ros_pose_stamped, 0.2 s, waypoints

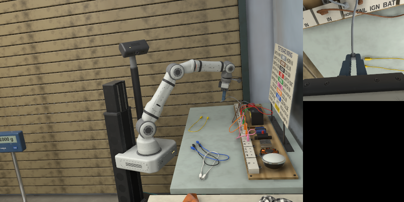R 420 458 955, -23 6 -97, 21 -97 -11, 11. Base. Camera 1146 -1566 1534, -53 81 -25, 85 51 -12
pose: {position: {x: 0.4197, y: 0.4578, z: 0.9553}, orientation: {x: -0.987, y: -0.112, z: 0.110, w: 0.043}}
gripper: {position: 0.0108}
base: {forward: 0.0000, left: 0.0000, turn_left: 0.000}

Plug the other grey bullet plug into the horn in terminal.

pose: {position: {x: 0.4301, y: 0.5060, z: 0.9683}, orientation: {x: -0.985, y: -0.160, z: -0.038, w: 0.062}}
gripper: {position: 0.0000}
base: {forward: 0.0001, left: 0.0000, turn_left: 0.000}
